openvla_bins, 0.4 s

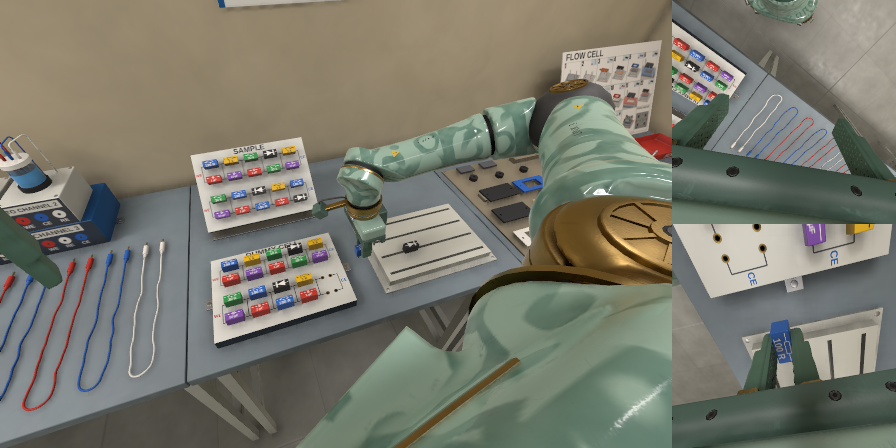R 62 54 649, 7 68 73, -31 -68 66, 16. L -266 65 191, 0 70 72, -72 50 -48, 110. Base. Head -44 46. Camera 596, 0 -69 -72

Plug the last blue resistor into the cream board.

73 152 123 128 128 128 0 128 128 128 128 128 128 255 128 128 128 128 128
